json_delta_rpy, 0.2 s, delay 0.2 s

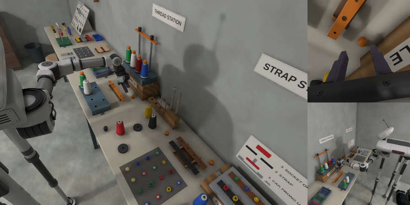R 755 306 88, 24 -17 -96, 62 78 1, 44. Base. Camera 345 -571 830, 45 60 -67, 84 -54 8

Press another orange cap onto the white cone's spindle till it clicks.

{"arm": {"position": {"x": 7.1, "y": -3.8, "z": -11.3}, "rotation": {"roll": -0.2, "pitch": 0.0, "yaw": 1.8}}}
